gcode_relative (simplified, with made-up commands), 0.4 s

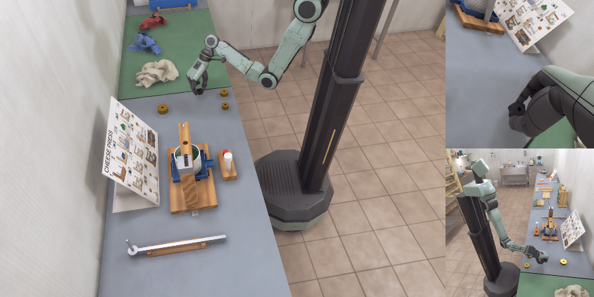R 561 -119 916, -1 0 -100, 77 64 -1, 16, tips 20 32 148, 21 80 150, 8 54 76, -13 52 68. Base. Camera 436 1217 1969, 1 -66 -75, -100 2 -3

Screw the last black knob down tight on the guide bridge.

G91 G1 X8.8 Y72.8 Z48.6 A0.1 B-0.1 C-0.5 S0.6
